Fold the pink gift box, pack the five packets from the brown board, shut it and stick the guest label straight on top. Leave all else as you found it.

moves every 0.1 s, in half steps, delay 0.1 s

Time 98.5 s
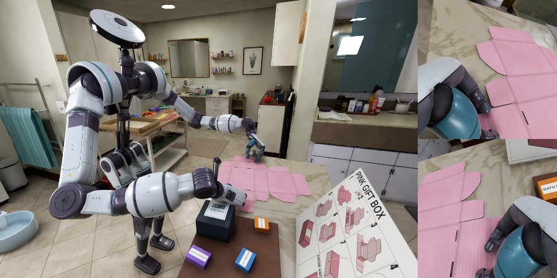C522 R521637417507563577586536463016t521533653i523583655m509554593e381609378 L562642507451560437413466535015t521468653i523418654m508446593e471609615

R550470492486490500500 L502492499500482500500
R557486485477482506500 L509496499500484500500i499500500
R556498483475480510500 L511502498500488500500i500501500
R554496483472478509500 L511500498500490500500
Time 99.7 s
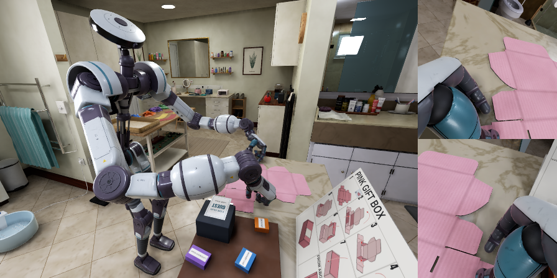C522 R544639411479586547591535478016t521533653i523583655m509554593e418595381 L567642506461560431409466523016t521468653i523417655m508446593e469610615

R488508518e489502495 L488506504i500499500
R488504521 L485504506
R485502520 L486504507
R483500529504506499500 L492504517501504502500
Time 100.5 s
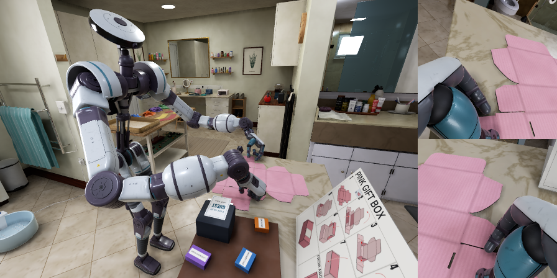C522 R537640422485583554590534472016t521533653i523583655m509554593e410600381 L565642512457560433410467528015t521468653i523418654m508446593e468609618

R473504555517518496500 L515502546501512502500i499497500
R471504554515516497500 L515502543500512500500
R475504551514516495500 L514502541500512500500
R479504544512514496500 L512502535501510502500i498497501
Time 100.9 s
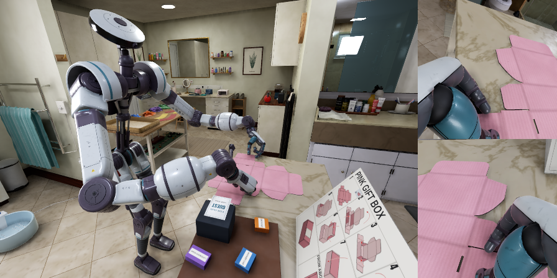C522 R532640433495578563587534464016t521533653i523583655m509554593e402606383 L567642521452560436413466535016t521468653i523417654m508446593e470606620

R482504534511512498500 L509502530501510502500
R490504521 L505504518
hold
L501504502
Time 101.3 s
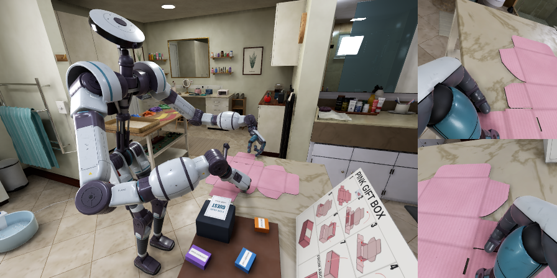C522 R530640439501574567585534460016t521533653i523583655m509554593e396611386 L569642526448560439415466540016t521468653i523417655m508446593e472604620

hold
hold
R495494479500502500500 L504504499
R492488457 L506504498
R490488439500502500500 L508504497
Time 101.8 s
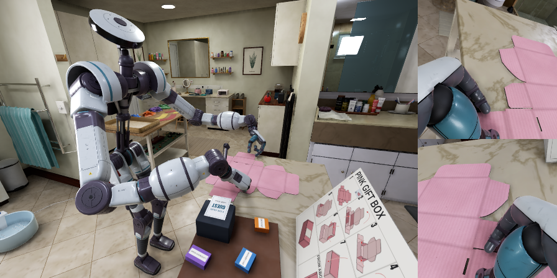C522 R529640437502574567585534460016t521533653i523583655m509554593e394610384 L569642526448560439415466540015t521468653i523418655m508446593e473604619

R490498444 L509504496i498495501
R491514462 L509504496502502499500
R497520485 L508504494
R499514506 L508504494i498494500
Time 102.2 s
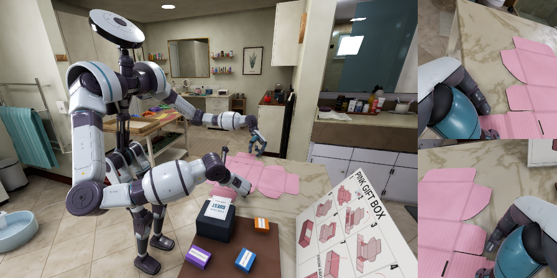C522 R527639428502574567585535459016t521533653i523583655m509554593e392608381 L570642525448560440415466540015t521468653i523419655m508446593e474604618

R500506514 L508504494
R496504519 L509502496i498493501
R498504521 L507502495i498493501
R503504525 L502502499i498493501
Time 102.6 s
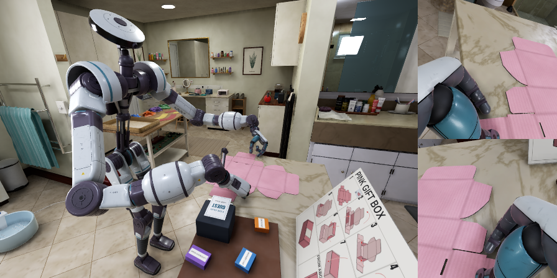C522 R527641430502574567585534459015t521533653i523582655m509554593e391609382 L572642524447561440415466541016t521468653i523417655m508446593e476604617

R508504529i500502500 L492504503
R512502531 L489504505
R512502531500498500500 L487506509501498502500
R512502531i499503501 L487508509
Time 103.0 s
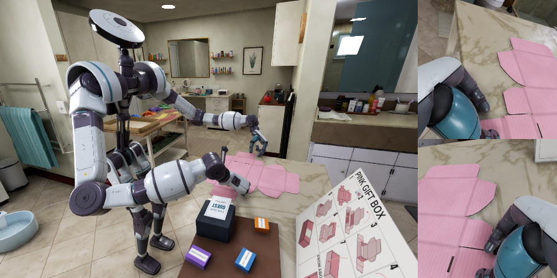C522 R528641435502574567585534459016t521533653i523582654m509554593e394611385 L571641525448561440415467540018t521468653i522413655m508446593e474604618

R512502528500498500500e517502508 L484508509i499500500
R509502520
Li499501500
Li499501500
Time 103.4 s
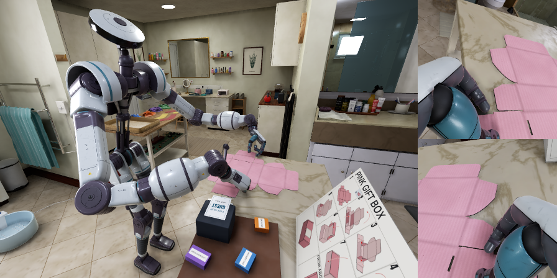C522 R530641439501574567585534460016t521533653i523583655m509554593e396611386 L569641526448561440414467540018t521468653i523413655m508446593e472604620

Ri499503500 Li499502500
hold
R497492509504504495500t500497500i499507500 L513496491497500499500t500497500i500504500
R491474523513510484500t500493500i498512500 L541478474493500497500t500496500i500505500
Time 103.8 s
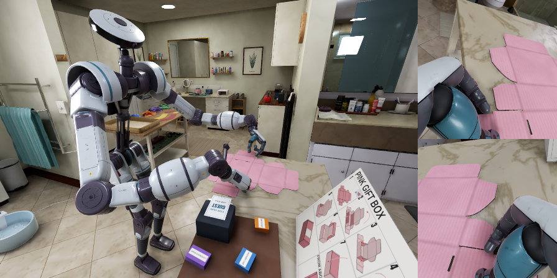C522 R530641440502574567585534460016t521533653i523583654m509554593e396611386 L569641526448561440415467540016t521467653i523416655m508446593e472604620

R487470552515516473500t500490500i498514500 L569472462487500492500t500498500i500503500
R490484584510522469500t500491500i499508500 L583484462481498486500t501490498i502511497m500500497
R492504615505524468500i500501500 L585508465478498486500t500500501i500501500m500500499
R495510627502526467500 L589514468477496484500t500499500i500502500
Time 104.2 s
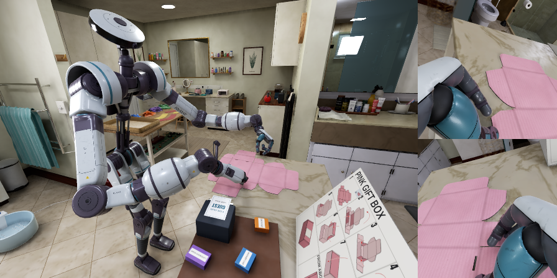C522 R529637455525566571585520451034t521522653i521597655m509554593e385622396 L585638519453556432412478543005t522460652i524425654m508446591e481605606

R495508627501526466500 L592512468476496483500t499503501i499496501m500500502
R494512625502526467500 L592516468476496483500t500501500
R495522603501522473500 L579516463480496485500
R497536563500514483500e461538605 L555520457484496487500
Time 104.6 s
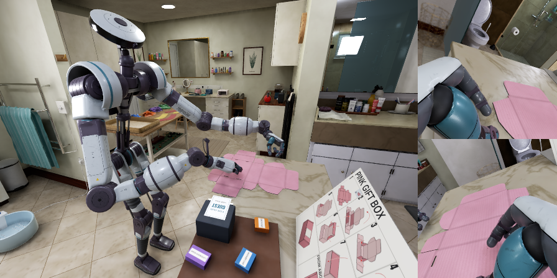C522 R529638476547559566579505439034t521521653i521596655m509554593e378635418 L601640513459550424410493544009t521463653i523421655m508446593e489604592

R498540526496506483500e464518554 L530520462490496492500
R496526508490502475500e457512537 L511514478
R492512503485502464500e449512542 L503504493
R492510506483502461500e449512552
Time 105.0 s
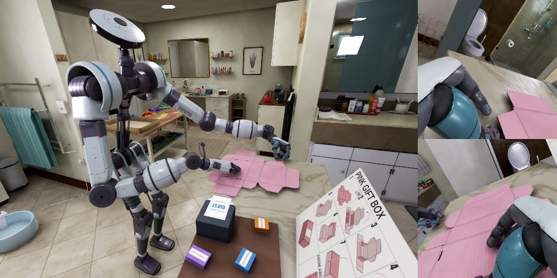C522 R529643481558554561576490436034t523520653i522595655m509554593e370641433 L607642506462546420410500543009t521463653i523421655m508446593e495601579

R493510505486500469500e461510549 L492504488
R499508503491500484500t497500500e480506531 L480502458
R503506498501502502500 L463502436
R506504498509502520500t496500501 L451498432e459540511
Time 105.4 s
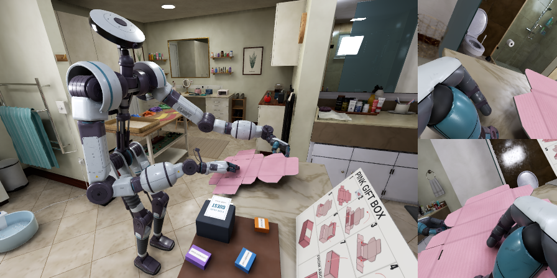C522 R528643482567548557573473437034t523521653i522595655m509554593e363642441 L603642500462547420409500542009t521463653i523421655m508446593e492605579

R508506497515500533500 L456498450
R509506496516500537500t496500500i499500500 L477500477
R509510496519500538500 L488494489500508500500
R508514497521498537500i498500500e547488463 L479480488500522500500
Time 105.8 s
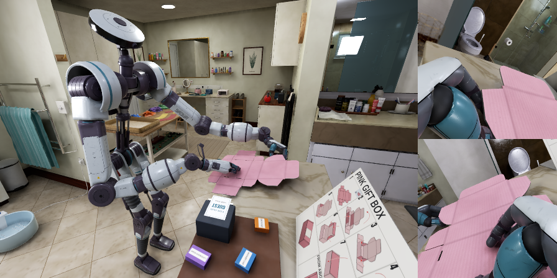C522 R529643481556554563576497435033t522521654i523595655m509554593e371641434 L597642494461547421410500544009t521463653i523421655m508446593e487609581

R504516499519498531500t497499500e538488467 L468466481500534500500
Ri497501500 L460468481500538500500
Rt501500500 L458472485500540500500
L455478487500540500500t504503501
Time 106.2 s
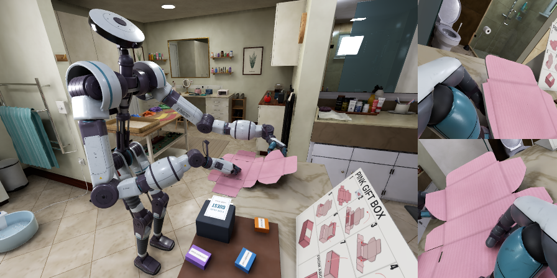C522 R529642481550555567576509435034t519520654i523594655m509554593e375639430 L589636491444547432423501564007t518461652i523421655m508446593e493603578

Rt502501500i496502500 L456476489501540502500
Rt501500500i495502500 L455478487501540502500t505504501
L449478489501538502500t505504501
L440478490502534499500t505503501
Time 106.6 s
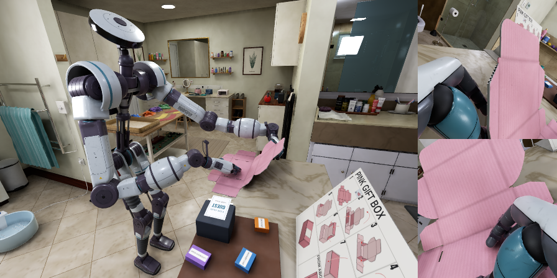C522 R529642481551555567576509435034t521521654i523595655m509554593e375639430 L580632490429547447440501580009t520463653i523421655m508446593e498599574

Ri495502500 L432482496503526498500t504503501
Ri494502500 L429486503502516496500
L427496511502506496500t503503501e451546563
Ri494502499 L428502518502498496500e440548575
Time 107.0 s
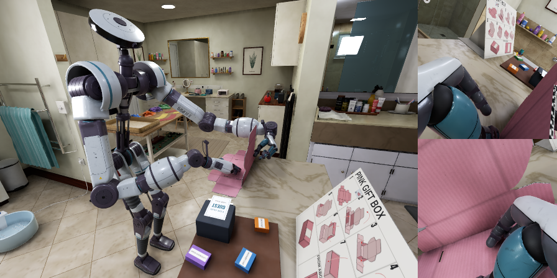C522 R529642481550554567576509436034t521521654i522595655m509554593e375639430 L566629490423550460454500589009t523463653i523421655m508446593e495601576

L456506513502496499500
Ri494502499 L511502495498496504500t501503501
L558508482496498508500t500503500
L574520481496498508500t498503500
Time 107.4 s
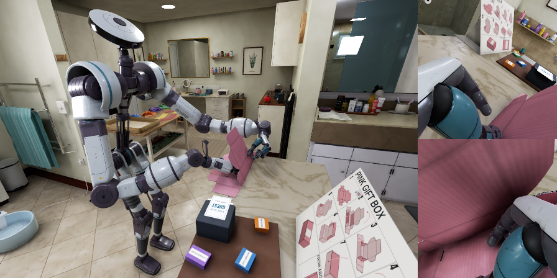C522 R529642481551555567576508436035t521521654i521597654m509554593e375639430 L561629491424550458452500588010t525464654i523421655m508446593e489607585

Ri495500500 L568532497497496507500t497502500
Ri495501500 L557540516496494505500
L548542538496492505500t498501500
L538538552495494503500
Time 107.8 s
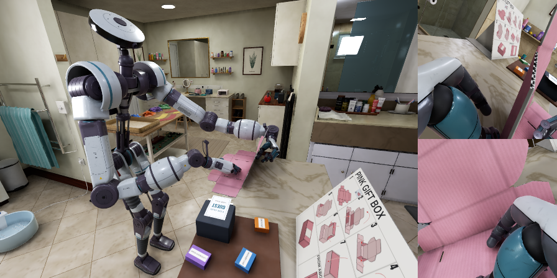C522 R529642481550555567576508436034t521521654i521595655m509554593e375639430 L573635491423545455449501586011t522465654i523421655m508446593e498599573

L533532562494494502500t499500500
L528530566494496502500
L517522556498494508500t499499500
L497504534504492519500t500499500
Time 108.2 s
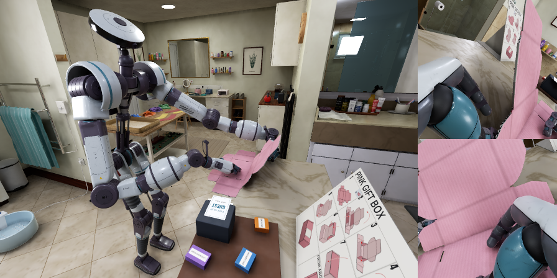C522 R529642481550555567576508436034t521521654i521595655m509554593e375639430 L579642504424540449445502584011t521465653i523421655m508446593e503593571

L474490518506494520500t500499500
L455478512t501499500
L447474500501498504500e438558569
L444482478498496504500
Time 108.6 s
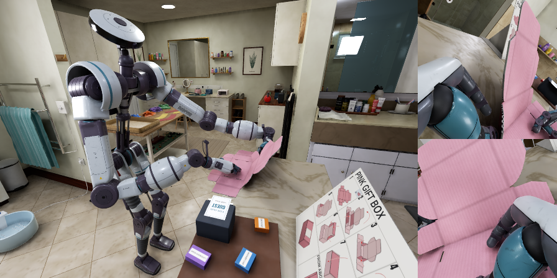C522 R529642481550554567576509436034t521521654i521595655m509554593e375639430 L572638507422535448443495582008t520462653i523421655m508446593e493602582

L452492458493490507500
L459502441491484511500
L465508435489478515500t502500500i500499501
L466508433487476516500
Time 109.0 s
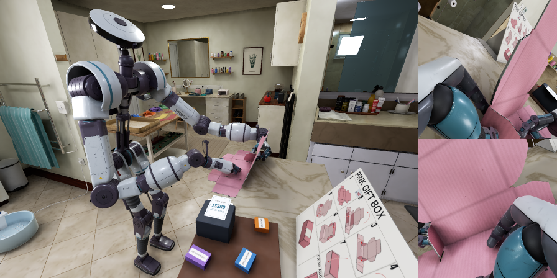C522 R529642481550555567576509436034t521521654i521595655m509554593e375639430 L564637499425530441437495578011t521464653i523420655m508446593e485610586

L482506464491486508500
Ri495502500 L508500512501504497500t501498499i500501499
L531494549508518490500i500501499
L538496562511522488500i500502499
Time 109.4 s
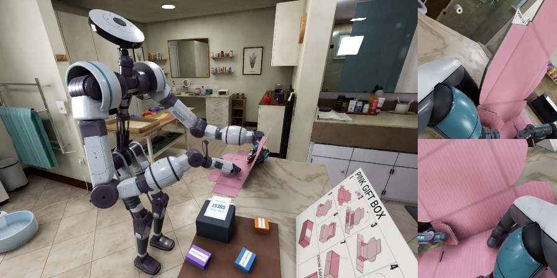C522 R529642481550555567576509436034t521521654i521595655m509554593e375639430 L562636495427526437434495575011t523464653i523419655m508446593e478616585

L537498557509520489500t499499500
L538498549507512493500t499498500i500504499m500500499
L531498534505506497500t499495499i501507498m500500496
L518502519t500492498i501510498m500501496
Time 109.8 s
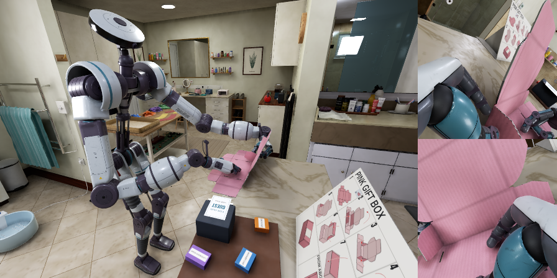C522 R529642481550555567576509436034t521521654i521595655m509554593e375639430 L569636506422533447442495581008t522462653i523421654m508446593e489606585

Lt500502501i500498501m500500501
Ri495503499
hold
hold
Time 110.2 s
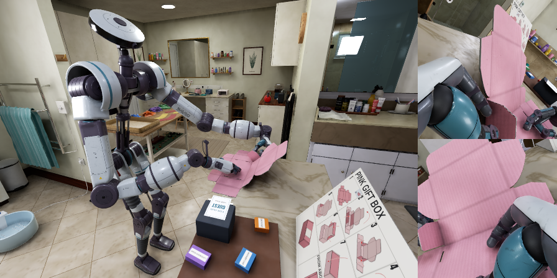C522 R529642481550555567576509436034t521521654i521595654m509554593e375639430 L570636508422534447443495582008t522462653i524422655m509446592e491604585

hold
L503504498
Li499498500
Ri495502500 L503504498
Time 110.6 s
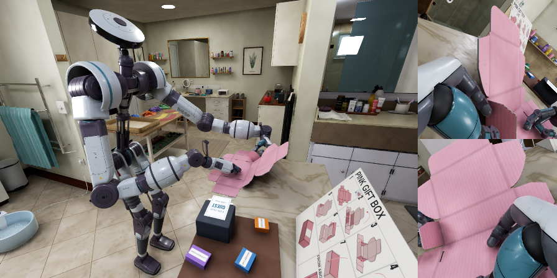C522 R529642481550555567576509436034t521521654i521595654m509554593e375639430 L570636508422534448443495582009t522463654i524421655m509445593e491604585

L503504498
hold
hold
hold
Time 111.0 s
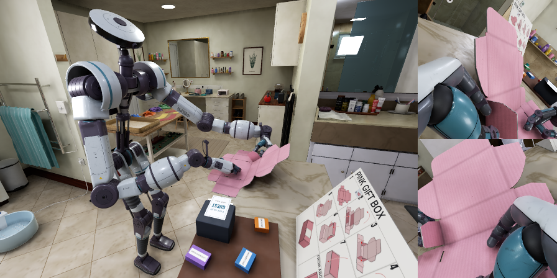C522 R529642481550555567576509436034t521521654i521595654m509554593e375639430 L570636508422534448443495582010t522463654i523421655m509445593e492604584

R504496492493486507500t501503500i499498500 L499496513502494492500
R509472484485474506500t500507500i500494501 L495490528503488483500
R514466481478468503500t500510500i501490500 L492486537504484478500
R510474490476466500500t500505500i501494500 L485482535502484479500i500501500e446520573
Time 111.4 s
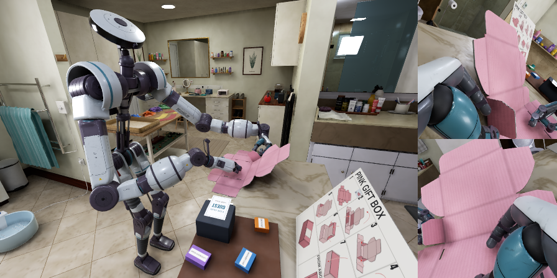C522 R530638479541561567584504446025t521527654i522590655m509554593e382634417 L570635512429542444437499578010t522463654i523420655m509445593e486607593

R505492494476466500500t500504500i501494500 L479488536502484479500
R505496494476466497500t500500499i500498500 L473490535501482480500
R507498495476466497500t501508498i501491498m500500498 L466492531500482478500
R505500494476464497500t500501500i500498500m500500501 L455498526497484478500
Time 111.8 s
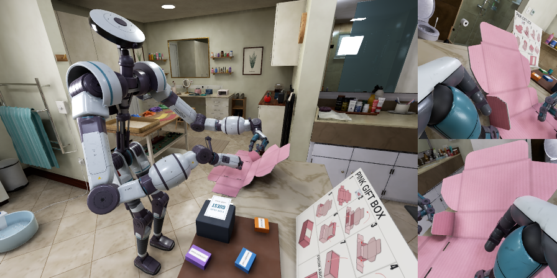C522 R531637478527572563594494466017t522532653i523584654m509554592e391625402 L566632518443553437429508570010t522463654i523421655m509445593e473612607

R507498495476466497500t500501500i500498500m500500501 L449498525495486479500
R505498497476466497500t500508498i501491498m500500498 L447498525495486479500
R505498497474466498500t500499500i499500500m499500500e550440446 L447498525495484479500
R505498497474466498500t500498501i500504501m500500501 L445500523497484478500
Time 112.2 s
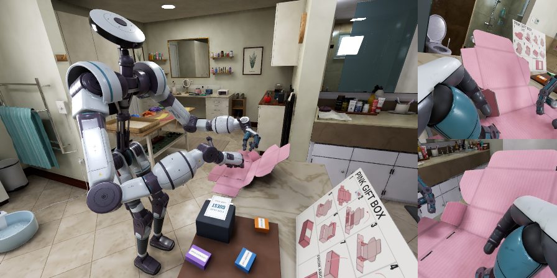C522 R532637477515582555599488490009t522537652i524577653m508554591e400614391 L556631522460560431424521562010t522463654i523421655m509445593e456617618

R505498497476466497500i499506501 L444502521497486478500
R504498499476466497500 L442502518498486480500
R505496497475466495500 L440506512498484480500
R505496497475466495500 L440508508501484480500
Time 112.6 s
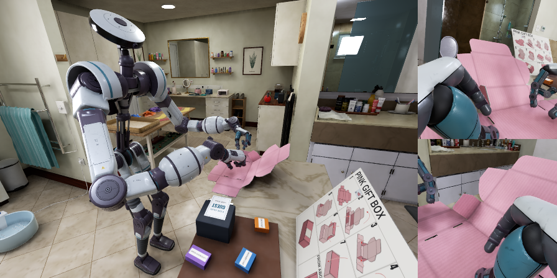C522 R532637476507589544598486512016t522532653i523583655m509554593e407606385 L547631526475564427423532555010t522463654i523421655m509445593e442620623

R503500498476466497500 L437510504502484479500
R504498499476466497500 L438510502504484481500
R504498499476468497500 L434512497504482481500
R504498499476468497500 L436512495504482481500
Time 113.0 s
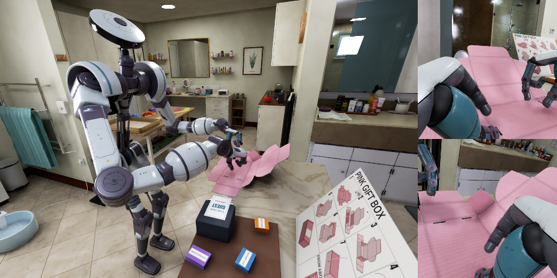C522 R533636475502596530592487537016t522532653i523583655m509554593e416597382 L536633526493568427422542546010t522463654i523421655m509445593e422623627

R503498501476466497500 L435516494505484479500
R504498499473466497500 L437518493505484479500t500501500i500499500
R504500499473468497500 L437520493505482479500t500504500i500496500
R501500502476468497500 L440524490504482481500
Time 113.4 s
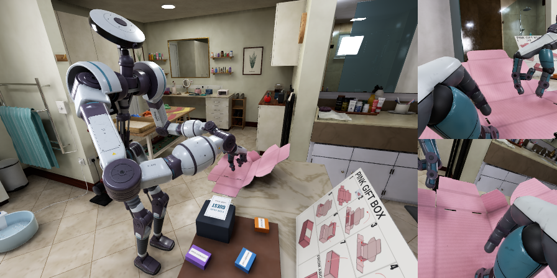C522 R534636474500599512581493559016t522532653i523583655m509554593e424590381 L524636525512570430424552539010t522463654i523420655m509445593e402626625

R502498499476468497500 L454538483505486482500
R502502499476468497500e539464504 L473550472504490485500
R506514501476468497500 L496548469504494488500
R507528503476468497500 L508536470502496492500
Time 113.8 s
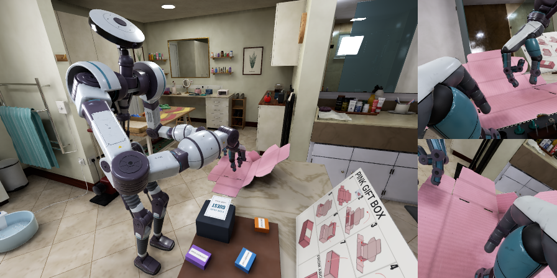C522 R534637473502600494563503577016t522532653i523583655m509554593e433582382 L516644521528570434427560533015t522467654i523417655m509445593e384628617

R507540503476468497500 L525516473501498494500
R507540503479472498500 L532494473502500499500
R504528502486482497500 L530466480505500507500
R501524497 L521446485507500514500
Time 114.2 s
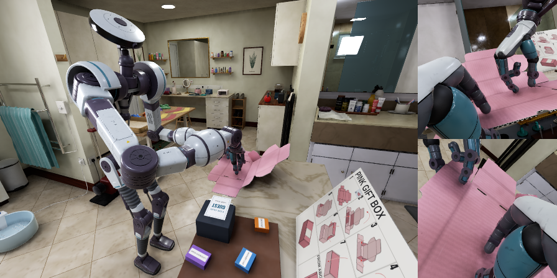C522 R536641474507598482549512586014t522532653i523580653m509554593e438580385 L521645516529570435428561533016t521468654i523417655m509445593e387631613

Ri499505502 L528434488508500519500t500498499e540528448
Ri499506502 L539436483508500519500
Ri499507502 L553446478508500519500t501495499
Ri499508502 L561460472510500518500t502493499
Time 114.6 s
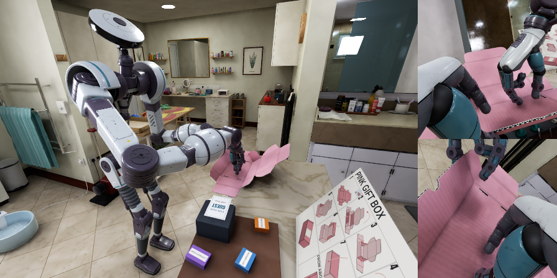C522 R536641474509598482548512587014t522532653i523579654m509554593e438580386 L526634513521576438422551536022t520473654i523417655m509445593e395636604

L567476471509500516500t502490499
Ri499509503 L567492471509500516500t502489498e594510460
Ri499510503 L561504472507498514500t502488498
L548508479505498511500t502488498
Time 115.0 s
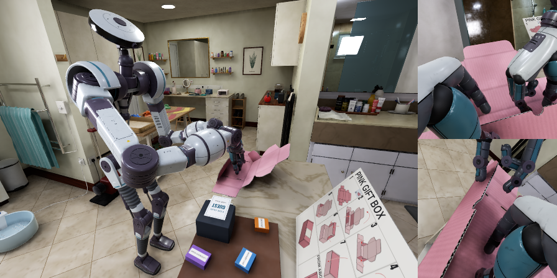C522 R536641474509598482548512587014t522532653i523579654m509554593e438580385 L539631508511581443416538539019t522470653i523417655m509445593e417639595

Ri499512502 L501498502498500501500t501489498
Ri498512502 L453486530492502491500t500496499i500502500
Ri498513502 L422482559484502491500t499502500i500505500
Ri498514502 L417486577476502497500t498506501i500505500e386478571
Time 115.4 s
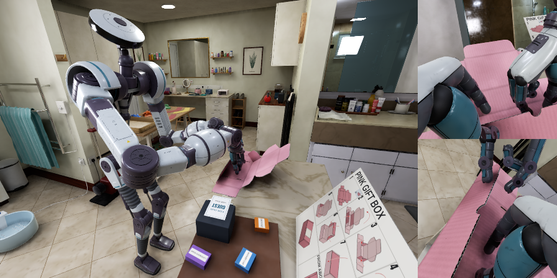C522 R536641474508598482547512587014t522532653i523580654m509554593e438580385 L535629510512580441417540538011t523463652i523418655m509445593e415638597

Ri498514502 L426498587469498504500t499502501i500501500e382474562
Ri498514502 L439514588464494511500t500492499i501507498m500500499e385474545
Ri498515502 L465540580460492516500t499499500i500502500m500500501e407482520
L495564567461492514500t499498500e439494493
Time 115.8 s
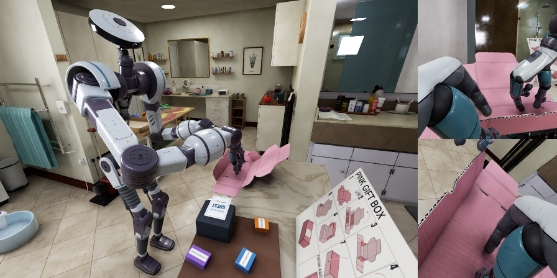C522 R536641474509598482548512587015t522532653i523581654m509554593e438580385 L520629526511566426415545527008t522463653i524425654m509445592e392634608

Ri498515502 L528580537469494512500m500500501e485508471
Ri498515502 L550576509481496508500t501488497i502511496m500500497e524518461
Ri498516502 L561540482t500499500i500501500m500500499
L558504472t500499501i500497501
